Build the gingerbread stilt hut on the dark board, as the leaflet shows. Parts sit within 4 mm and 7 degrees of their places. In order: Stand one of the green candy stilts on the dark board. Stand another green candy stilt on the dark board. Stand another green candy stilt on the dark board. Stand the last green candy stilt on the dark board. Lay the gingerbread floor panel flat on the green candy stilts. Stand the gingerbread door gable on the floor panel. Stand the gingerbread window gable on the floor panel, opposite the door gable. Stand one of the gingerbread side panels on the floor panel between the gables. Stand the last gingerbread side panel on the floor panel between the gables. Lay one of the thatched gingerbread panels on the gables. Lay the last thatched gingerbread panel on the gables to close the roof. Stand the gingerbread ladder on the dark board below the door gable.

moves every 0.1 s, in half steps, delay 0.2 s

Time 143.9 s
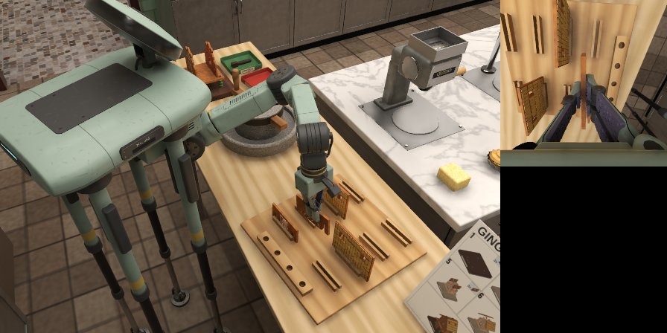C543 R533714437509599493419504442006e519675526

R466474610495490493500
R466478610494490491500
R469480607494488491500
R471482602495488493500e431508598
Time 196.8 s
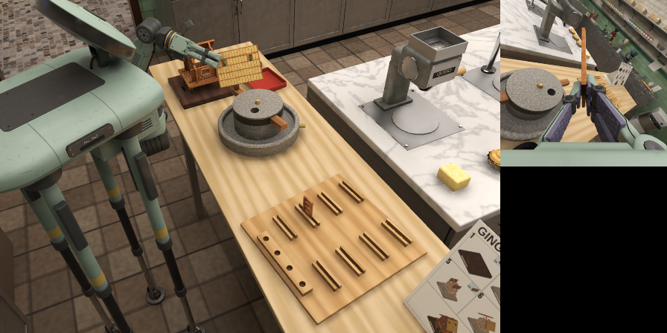C543 R462674568590531469492442419006e367734592

R446506605491478504500
R448514604491480504500
R449518606490480506500
R449524601490482506500
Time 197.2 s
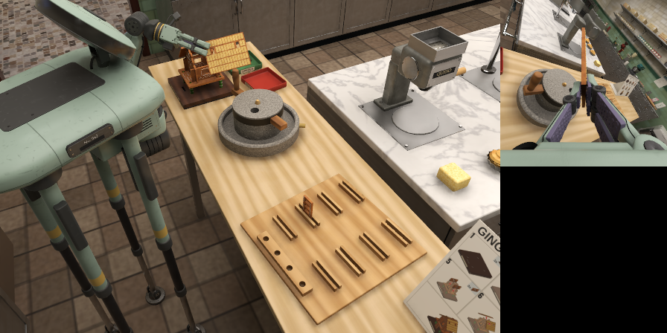C543 R451674590593532480506436423006e360737587

R451530599491482506500
R452540596494484507500
R453548594493486509500
R456556590494488507500
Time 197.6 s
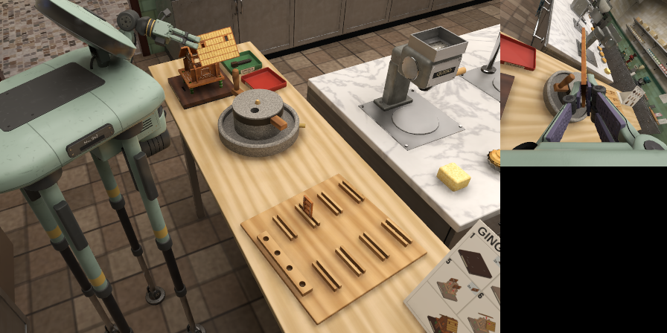C543 R439681613593535490519431430006e355738584

R458562585496490506500
R462566579496492506500
R467564569
R474556555499498503500
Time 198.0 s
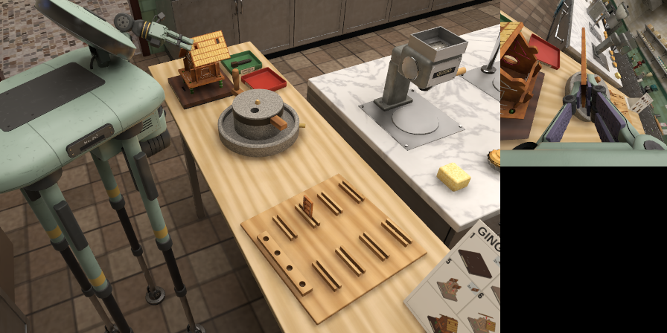C543 R430692629592539495526429434006e355741582

R481548544
R487536533501498502500
R490524523
R494512513
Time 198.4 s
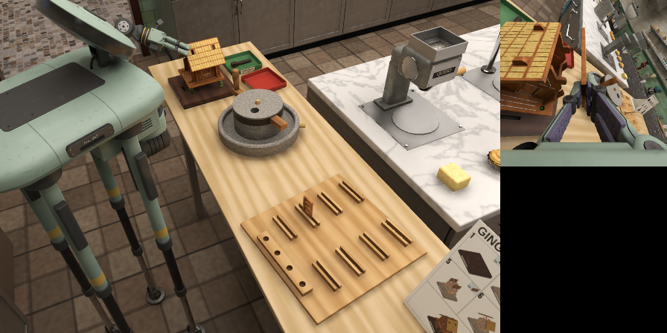C543 R425703640591540495528429435006e356743582

hold
hold
hold
hold
R498502501
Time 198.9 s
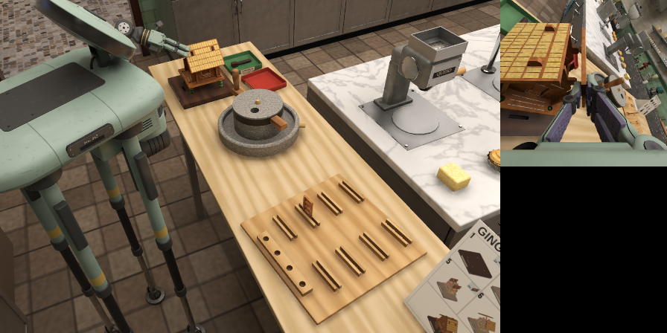C543 R424706643591541496529429435006e356744582

R497504503
R497504503
R498504505
R498504505
R498506505
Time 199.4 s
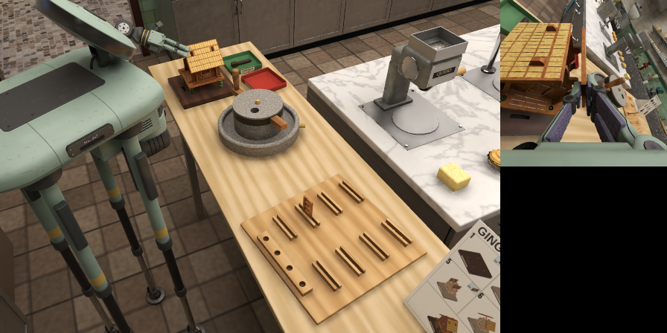C543 R424706643591541496529429436006e356744582

R498506505
R498506505
R498506505
R498506505
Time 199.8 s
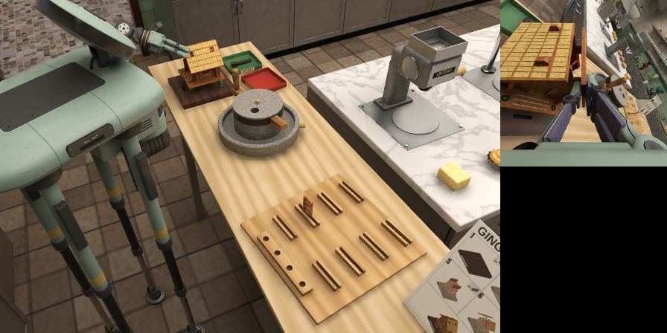C543 R423707644591541496529429435006e356744582

R498506507
R497508508
R497508508
R496506506
